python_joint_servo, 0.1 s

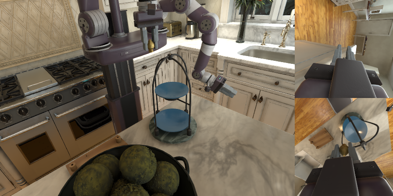R joints -17 2 12 120 0 46 -142, 342 -103 413, -1 -1 -100, 35 94 -1, 29. L joints 21 78 37 79 -1 -78 74, 484 344 61, 85 30 -44, 49 -12 86, 18. Torso joints 989. Base. Camera 863 -527 587, -69 51 -51, 63 77 -10
right.servo_j([-0.296, 0.031, 0.213, 2.098, -0.004, 0.811, -2.481])
right.gripper.move(0.029)
left.servo_j([0.359, 1.362, 0.649, 1.384, -0.017, -1.369, 1.286])
left.gripper.move(0.018)
torso.move(0.989)
base.move(0.000, 0.000, 0.000)

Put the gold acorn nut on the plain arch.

right.servo_j([-0.338, 0.089, 0.195, 2.019, 0.004, 0.849, -2.610])
right.gripper.move(0.000)
left.servo_j([0.360, 1.362, 0.649, 1.384, -0.018, -1.370, 1.286])
